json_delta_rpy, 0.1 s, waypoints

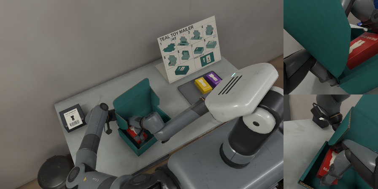R 473 89 83, -3 12 -99, 98 20 0, 96, tips 17 -14 120, 29 105 124, 6 102 125, -18 102 121. L 575 83 56, -3 -28 -96, -21 94 -27, 85, tips 17 4 124, 28 -97 125, 6 -97 125, -13 -41 67. Base. Camera -31 251 1074, 56 -25 -79, -48 -87 -7

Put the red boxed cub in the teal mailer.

{"right": {"position": {"x": -0.5, "y": -0.7, "z": -32.1}, "rotation": {"roll": -0.7, "pitch": 3.8, "yaw": 0.2}, "grip": 0.89, "thumb": {"thumb_x": -1.0, "thumb_y": 5.1, "thumb_z": 1.0}, "index": {"index_x": 0.0, "index_y": -5.8, "index_z": 1.9}, "middle": {"middle_x": 0.0, "middle_y": -2.6, "middle_z": -0.2}, "ring": {"ring_x": -0.1, "ring_y": -1.3, "ring_z": 0.1}}, "left": {"position": {"x": -0.4, "y": 0.4, "z": 0.0}, "rotation": {"roll": 0.0, "pitch": 0.0, "yaw": 0.5}, "grip": 0.88, "thumb": {"thumb_x": 0.2, "thumb_y": -0.2, "thumb_z": -0.4}, "index": {"index_x": 0.5, "index_y": -0.4, "index_z": -0.4}, "middle": {"middle_x": 0.0, "middle_y": 0.0, "middle_z": -0.3}, "ring": {"ring_x": 0.1, "ring_y": 0.0, "ring_z": -0.1}}, "base": {"forward": 0.1, "left": 0.0, "turn_left": 0.0}}
